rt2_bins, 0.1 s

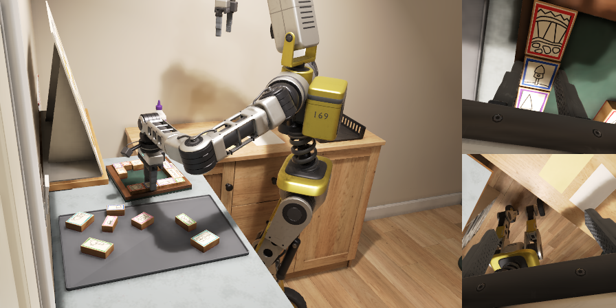R 387 -253 451, 0 0 -100, 0 -100 0, 110. L 421 294 37, 0 0 -100, 73 -68 0, 40. Base. Camera -180 1444 756, 25 -87 -42, -95 -31 7

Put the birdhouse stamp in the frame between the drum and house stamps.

0 128 128 128 128 128 128 0 128 128 128 128 128 128 127 128 128 128
